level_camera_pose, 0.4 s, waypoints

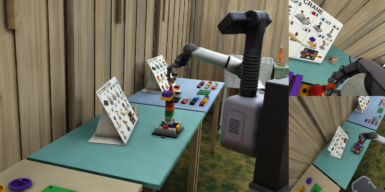R 160 359 1763, -3 100 -2, -65 -1 76, 8, tips 13 27 104, 20 47 105, 5 48 105, -8 36 47. Base. Camera 651, 1 25 97, 100 -4 0
R540590691497600498435499576008t500500500i500500500m500500500r500500500 B500500500

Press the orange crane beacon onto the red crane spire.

R540592691497600497435500576000t501511496i499494498m500496498
